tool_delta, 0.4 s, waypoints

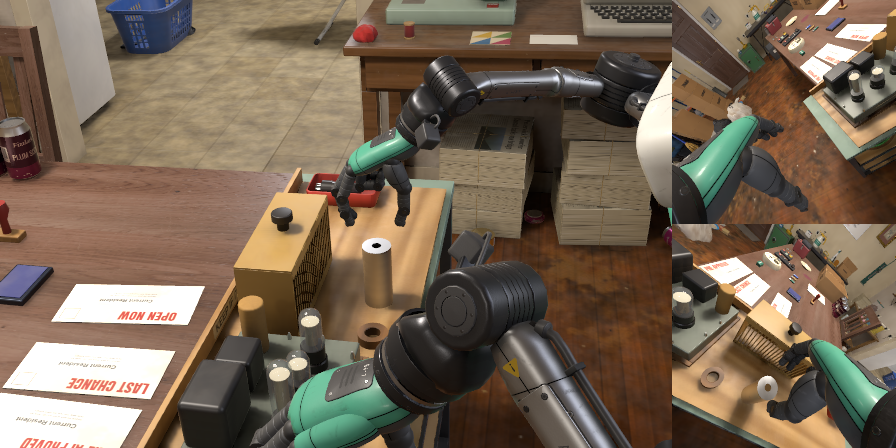R 19 590 1003, -1 100 0, -98 -1 22, 56, tips 15 11 125, 24 82 126, 6 82 125, -10 41 65, -22 39 60. L -23 502 447, 0 100 0, 97 0 -23, 96, tips 15 12 123, 21 -106 124, 4 -106 125, -13 -107 122, -28 -104 102. Base. Camera 749, -3 51 86, 100 6 0

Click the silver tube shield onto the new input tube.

R498499536500500500499t500501500i500499500m500499500r500500500l500500500 L500500500500500500500 B500500500
